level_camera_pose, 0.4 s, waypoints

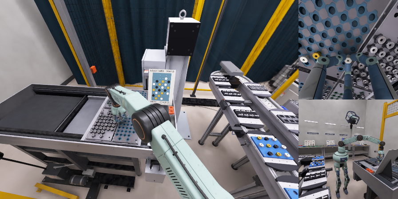R -199 623 488, 0 100 0, -99 0 15, 12, tips 0 -14 145, 12 7 145, -13 6 145. Base. Camera 626, 0 66 75, 100 0 0
R450656372500600500401500515012t500500500i500500500m500500500 B500500500

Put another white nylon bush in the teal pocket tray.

R450657372500600500401500515014t500498500i502501500m498501500
